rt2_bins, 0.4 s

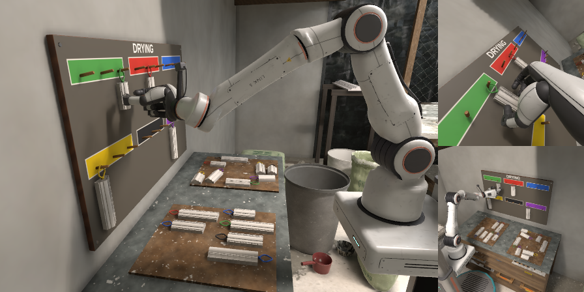R 845 -73 1264, 100 -5 -1, -5 -100 3, 33, tips 22 29 159, 22 104 162, 9 62 105, -14 57 94, -30 55 84. Base. Camera 490 741 1382, 9 -94 -32, -100 -9 -1

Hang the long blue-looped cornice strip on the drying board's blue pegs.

0 107 135 116 89 135 168 194 128 128 128 128 128 128 128 128 128 128 128 128 128 128 128 128 128 128
